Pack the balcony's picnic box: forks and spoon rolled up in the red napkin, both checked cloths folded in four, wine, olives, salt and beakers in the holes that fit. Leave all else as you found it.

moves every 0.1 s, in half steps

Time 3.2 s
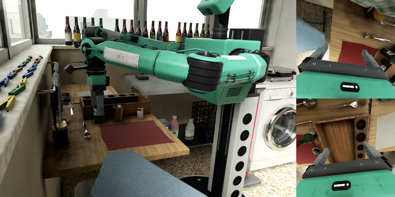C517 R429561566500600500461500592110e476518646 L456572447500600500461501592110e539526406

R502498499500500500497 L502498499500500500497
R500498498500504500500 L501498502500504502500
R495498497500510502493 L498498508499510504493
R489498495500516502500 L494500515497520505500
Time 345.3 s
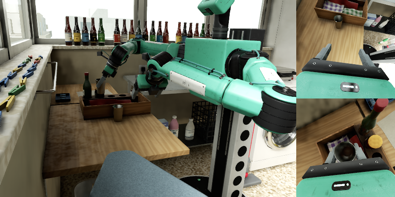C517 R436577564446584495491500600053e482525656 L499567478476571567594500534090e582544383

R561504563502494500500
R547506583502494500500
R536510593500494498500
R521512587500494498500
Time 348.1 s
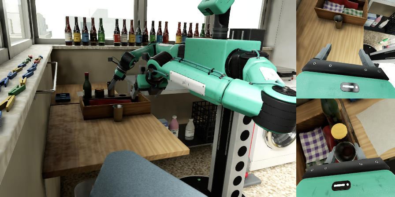C517 R443589596446584491484500599053e514532683 L499567479476571566594500534090e582544383

R504508499
R502508499
R502510500
R502510500
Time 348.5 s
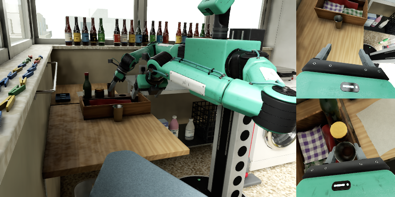C517 R443591596446584491484500599053e514532683 L498567479476571566594500534090e582544383

R502508500
hold
hold
R504498499
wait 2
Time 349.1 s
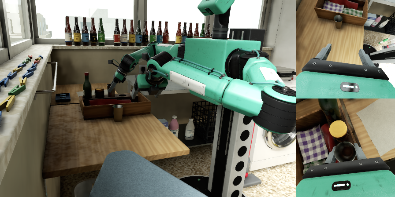C517 R443592596446584491484500599053e514532683 L499567479476571566594500534090e582544383

hold
R502500500
R502504500
R502508500
R502512499
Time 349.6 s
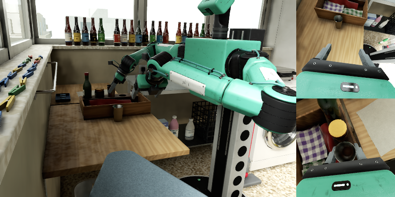C517 R443594596446584491484500599053e514533683 L499567479476571566594500534090e582544383

R502514499
R502512499
R502508500
R502506500
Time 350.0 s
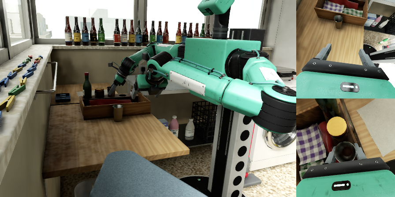C517 R443597596446584491484500599053e513533683 L498567479476571566594500534090e582544383

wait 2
R502498499
hold
R502498499500500500523
hold
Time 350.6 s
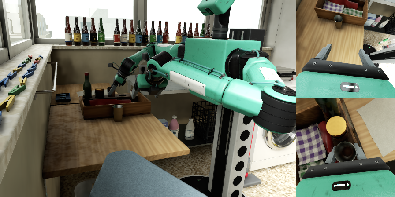C517 R443597596446584491484500599056e513533683 L498567479476571566594500534090e582544383

hold
hold
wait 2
R506490501
R512480503
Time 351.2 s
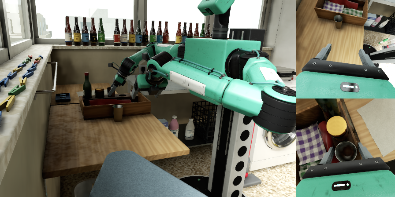C517 R444597596446584491484500599076e513533683 L498567479476571566594500534090e582544383

R520468503
R526458502
R532448505
R534442506
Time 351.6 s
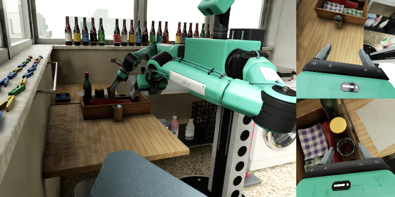C517 R448589596446584491484500599076e518532685 L499567479476571566594500534090e582544383

R529446500499506496500
R521454490498512489500
R514460475497518485500
R512464458496522481500
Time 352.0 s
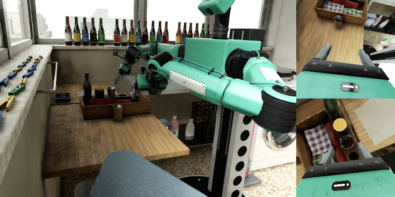C517 R453579595451587494492502600076e515531684 L499567479476571566594500534090e582544383

R514468442495526478500e411476449 Le498500501
R516470432495528478500e406468437
R518476424495526478500e408464429
R520482421495526478497e412472426
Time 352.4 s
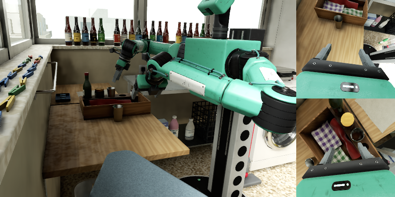C517 R455573581465594499512505599076e497526672 L498567479476571566594500534090e582544383

R519490420495526478500
R517498418497524479500
R517504409496522481500
R519508400494522482500
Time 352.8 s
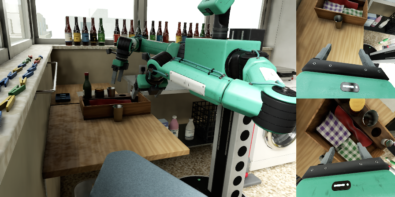C517 R459573564479598502530504595073e481522655 L498567479476571566594500534090e582544383

R520512396494522482500e436490403
R518516395496522483500e442492398
R518518404496520483500e452502407
R518520412496520483500e461508413
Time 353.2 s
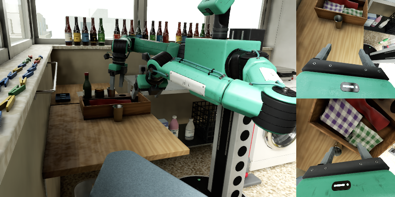C517 R462576543493600502546501589073e469521635 L499567478476571566594500534090e582544383

R517522428495516487500e472510434
R516526442496510491500
R512532456
R509536461
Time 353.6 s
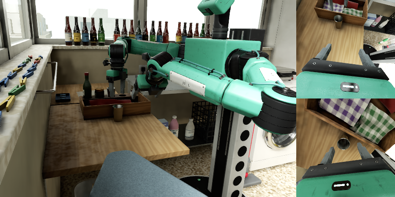C517 R465582529500600501553499585073e464523622 L499567478476571566594500534090e582544383

R506534473
R506526485
R503514495
hold
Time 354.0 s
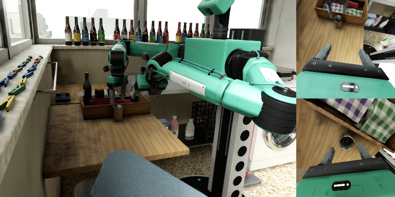C517 R466588525500600501553500585073e463526618 L499567478476571566594500534090e582544383

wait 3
R501498502
R501498504
hold
hold
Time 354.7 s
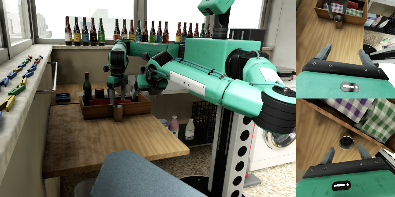C517 R466588526500600500553500585073e463526618 L499567478476571566594500534090e582544383

hold
R501508502500500500497
R501518504
R503528505
R503534505
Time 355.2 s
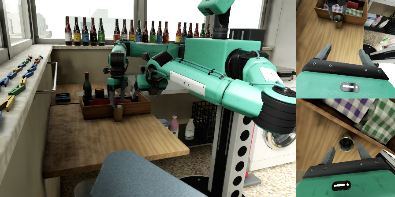C517 R466591526500600500553500585070e463528619 L499567478476571567594500534090e582544383

R501536504
R501536502
R501536502
R502534500
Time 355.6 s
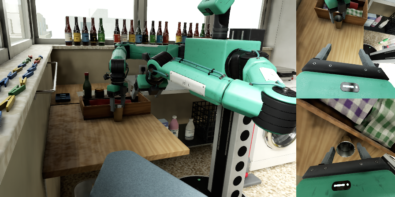C517 R466599526500600500553500585070e463532618 L499567478476571566594500534090e582544383

R500526500
R502518500
R502508500
hold
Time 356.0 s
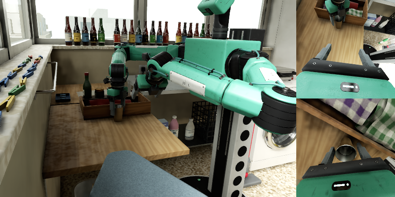C517 R466604526500600500553500585070e462534618 L499567478476571566594500534090e582544383

hold
R501498502500500500496
hold
R501498502500500500496
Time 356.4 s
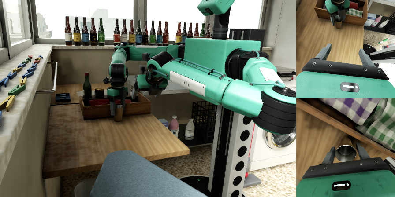C517 R466604526500600500553500585062e462534618 L499567478476571567594500534090e582544383

R502498500
R502498500500500500496
hold
R502498500500500500496
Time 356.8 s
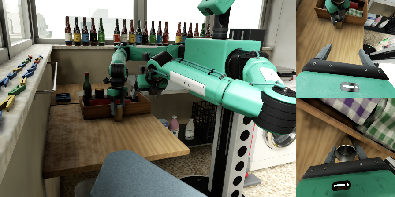C517 R466604526500600501553499585055e462534618 L499567478476571567594500534090e582544383

hold
R501498502500500502496
hold
hold
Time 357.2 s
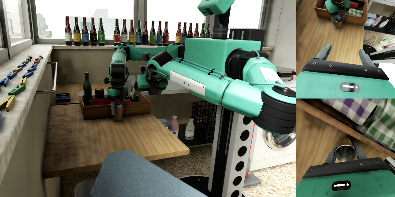C517 R466604526500600500553500585055e462534618 L499567478476571567594500534090e582544383

hold
R502488500
R502478499e497482495
R502462499e499480496
R502450499e500478500
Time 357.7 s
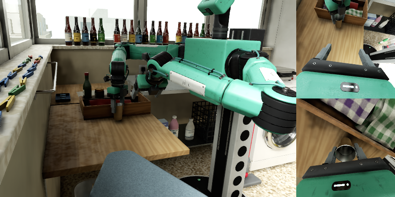C517 R466600526500600500553500585055e462531618 L499567478476571567594500534090e582544383

R502444500e500476498
R501442502e501472502
R503436507
R504432511
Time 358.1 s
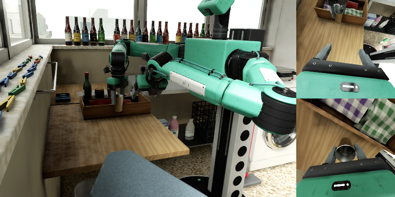C517 R466588526499600500553500585055e463525619 L499567478476571567594500534090e582544383

R502434519
R501444529500498498500
R502460546500490498500
R502474564500482500500
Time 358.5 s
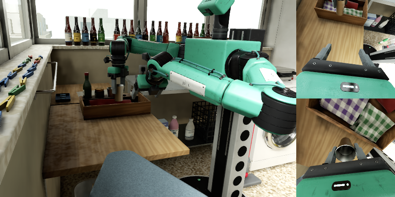C517 R466576532500600500550499586055e465521625 L499567478476571567594500534090e582544383

R499482584500478500500
R500484598500478500500e540500591
R502488607500480500500e550504596
R501492611502480500500e557510599
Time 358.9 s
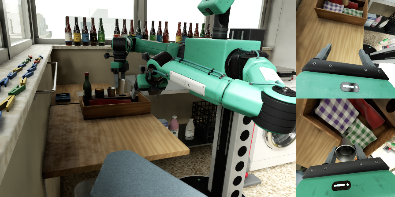C517 R466573551500600500536500593055e474521644 L499567478476571567594500534090e582544383

R499498609502480500500e561514590 L502500500
R498498604502480500500e565514585
R500502605502480500500e570518580
R501506609500480500500e578520578
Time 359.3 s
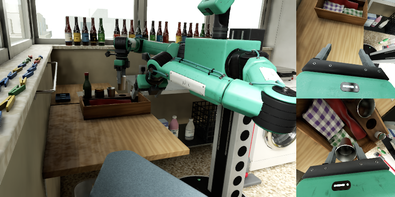C517 R465573573500600500522500598055e488525664 L498567478476571567594500534090e582544383

R500510605500480500500e581520574
R500512598502480500500
R498514580502482500500
R498516561502484499500
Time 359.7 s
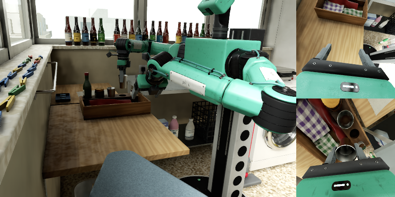C517 R465576593500600500508500600055e505529677 L499567479476571566594500534090e582544383

R498520545
R498526534500496500500
R498534524
R499538520
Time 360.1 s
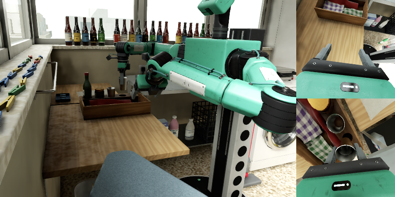C517 R464582601500600500503500600055e511531682 L498567479476571566594500534090e582544383

R499532512
R501524504
R502512500
hold
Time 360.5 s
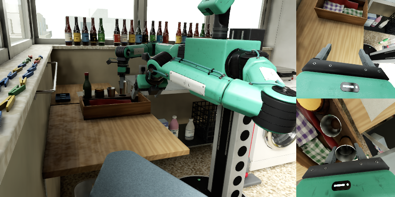C517 R464588603500600500503500600055e513531682 L498567479476571566594500534090e582544383

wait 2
R502498499
hold
R503498497
R503498497
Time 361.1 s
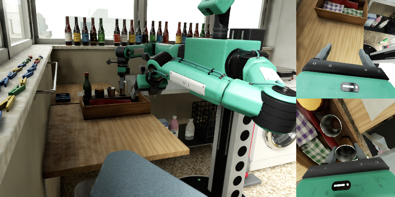C517 R464588603500600500503500600054e513531682 L498567479476571566594500534090e582544383

hold
hold
R502500500
R502504500
R502508500
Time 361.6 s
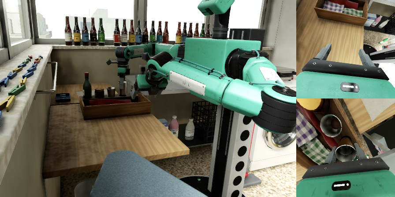C517 R464589603500600500503500600054e513531682 L498567479476571566594500534090e582544383

R502512500
R502514500
R502512500
R502508500
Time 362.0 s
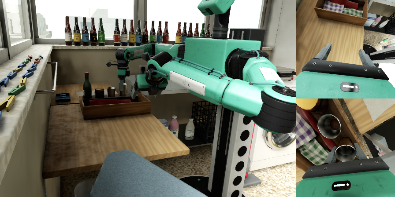C517 R464592603500600500503500600054e513532682 L498567479476571566594500534090e582544383

R502506499
hold
hold
hold
R502500500
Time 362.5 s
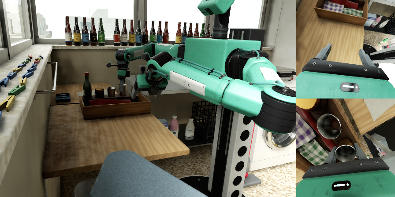C517 R464593603500600500503500600054e512532682 L498567479476571566594500534090e582544383

R502504500
R502510500
R502512500
R502512499
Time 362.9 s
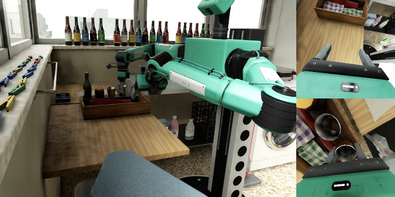C517 R464595603500600500503500600054e512532682 L498567479476571566594500534090e582544383

R502512499
R502510499
R502508500
hold
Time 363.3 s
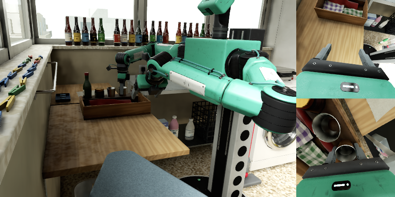C517 R464598603500600500503500600055e512532682 L498567479476571566594500534090e582544383

hold
R502498499502500500519
hold
hold
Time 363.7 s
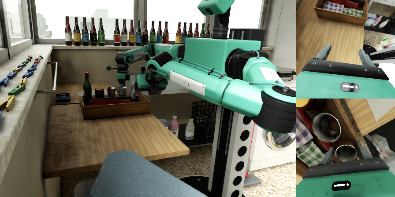C517 R464598603500600500503500600074e512532682 L498567479476571566594500534090e582544383

R502498500
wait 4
R502498500
hold
hold
R502488500
R504476501
R504460501
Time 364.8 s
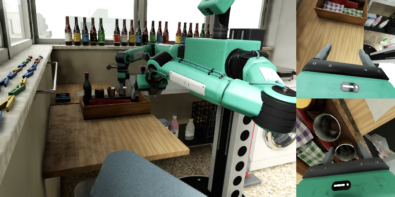C517 R464595603500600500503500600074e512532682 L498567479476571566594500534090e582544383

R504448499500500500503
R502438499
R502432499500500500509
R504426501
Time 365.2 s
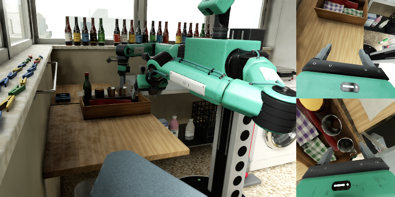C517 R464584603500600500503500600086e513531682 L498567479476571566594500534090e582544383

R508422500500500500510
R510416500
R510412500500500500504
R510424500
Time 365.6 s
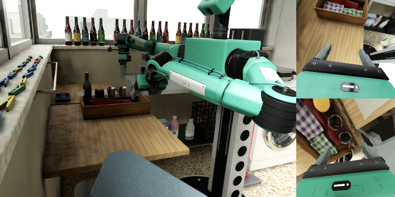C517 R465567603500600500503500600100e512530682 L498567479476571566594500534090e582544383

R508444500
R506470501
R504488501
hold
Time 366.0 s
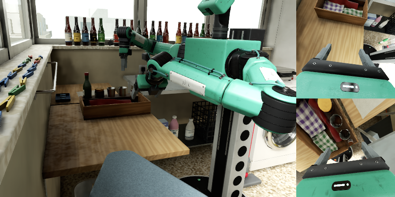C517 R466559603500600500503500600100e511529681 L498567479476571566594500534090e582544383

hold
hold
hold
hold
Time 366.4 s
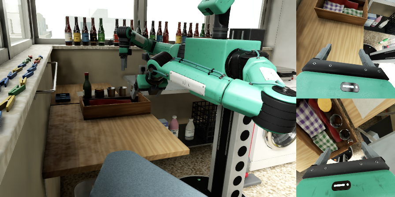C517 R466559603500600500503500600100e511529681 L498567479476571566594500534090e582544383

hold
hold
hold
hold
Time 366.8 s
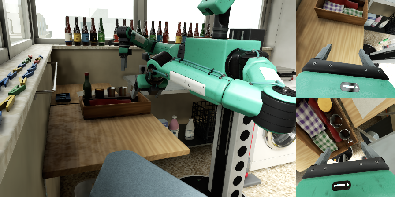C517 R466559603500600500503500600100e511529681 L498567479476571566594500534090e582544383

done
